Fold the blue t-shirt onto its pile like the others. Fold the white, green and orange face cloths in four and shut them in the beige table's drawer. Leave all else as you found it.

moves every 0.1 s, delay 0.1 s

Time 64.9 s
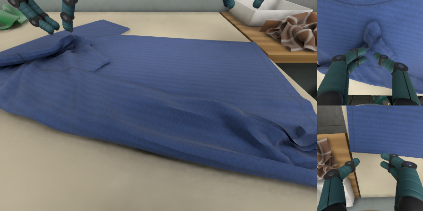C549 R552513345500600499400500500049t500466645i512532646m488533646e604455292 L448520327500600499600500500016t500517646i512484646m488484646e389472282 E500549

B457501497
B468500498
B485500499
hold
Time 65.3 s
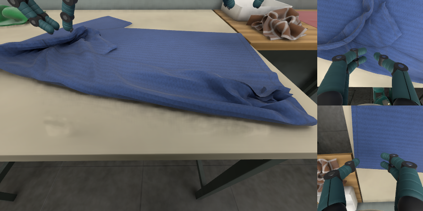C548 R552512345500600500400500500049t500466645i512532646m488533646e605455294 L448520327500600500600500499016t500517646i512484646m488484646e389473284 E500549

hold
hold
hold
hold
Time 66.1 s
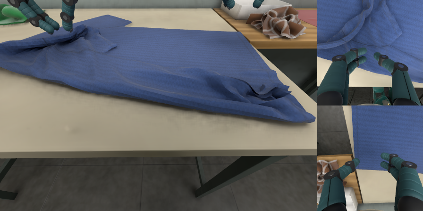C549 R552512345500600500400500500049t500466645i512532646m488533646e604455293 L448520327500600500600500500016t500517646i512484646m488484646e389472283 E500549

E500471
E500469
hold
hold
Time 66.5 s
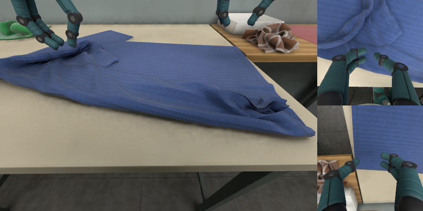C543 R552514344500600500400500500049t500466645i512532646m488533646e604457291 L448522325500600500600500499016t500517646i512484646m488484646e389474282 E500543

hold
hold
hold
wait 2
R500500493 L500500505t500501500i500499500m500499500
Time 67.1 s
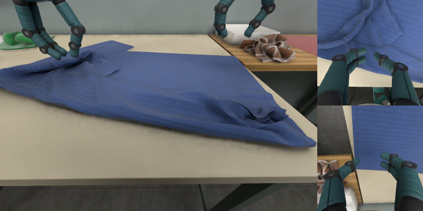C541 R552515343500600500400500500049t500466645i512532646m488533646e604458291 L448522325500600500600500499016t500517646i512484646m488484646e389475281 E500541

R501501485t500501500 L499499510t500503500i500497500m500497500
R501502476t500504500i500497500m500497500 L499498515
R501502469t500503500 L500498520t500504500i500496500m500496500
R502502467t500505499i500496499m500496499 L500499522
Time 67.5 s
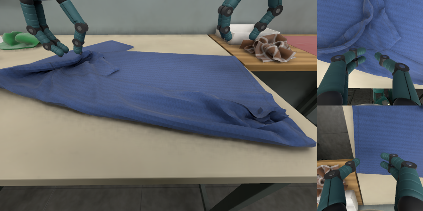C541 R552515335500600500400500500046t500468645i512531646m488532646e608458288 L448522330500600500600500500021t500520646i512482646m488482646e391475283 E500541

R502502467t500501500i500498500m500498500 L499499522t500504500i500496500m500496500
R501502466t500504500i500497500m500498500 L499498522
R501501466t500501501m500498501 L499498522t500504500i500496500m500496500
R501502467t500504500i500497500m500497500e514495487 L499499521m500496500
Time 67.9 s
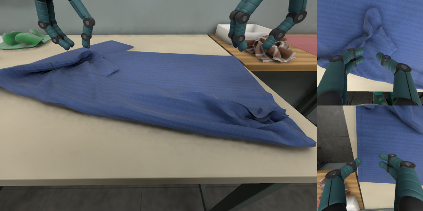C541 R552516320500600500400500500040t500472645i512528646m488529646e615457282 L447521340500600499600500499029t500524646i512478646m488478646e396474287 E500541

R501502467t500501500e512494488 L499499521t500504500i500496500m500496500
R501502467t500504499i500498500 L499498522m500496500
R501502468t500501500i500501500m500501500 L500498521t500503500i500496500m500496500
R501502473t500503500i500498500m500498500 L499499518501499500500t500502500
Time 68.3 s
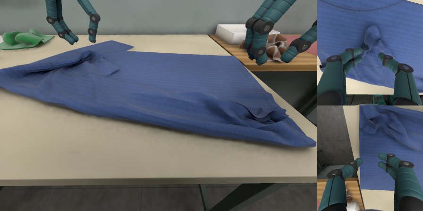C541 R553517305501600500400501500035t500474645i512526646m488526646e621455277 L447521349500600499600500500037t500528646i512474646m488474646e401472291 E500541

R501501478t500499500i500501500m500501500 L499499514t500502500
R501501484t500499500i500499500m500498500 L499500510
R501501489 L500500507i500499500
R500500494 L500499504
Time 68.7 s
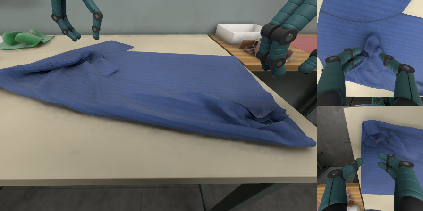C541 R553518297500600500400500500034t500474645i512526646m488526646e624455274 L447521355500600500600500500041t500530646i512472646m488471647e406471293 E500541

L500499502
hold
hold
R500504499t500499500m500501500 L500503500
R499509498t500498500i500501500m500502500 L500507501t500501500i500499500m500499500
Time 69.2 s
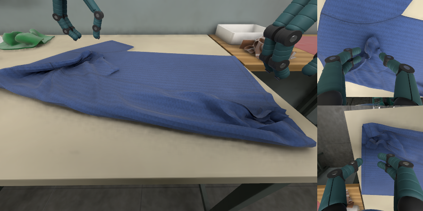C541 R553517296500600500400500500034t500474645i512525646m488525646e624454273 L447520356500600500600500500042t500530646i512471646m488471647e406471294 E500541

R499513497 L500511502
R499516496t500498500i500502500m500502500 L500513503
R498517495 L501513502t500501500m500499500
R498517495t500498500i500502500m500502500 L501513502t500501500i500499500m500499500
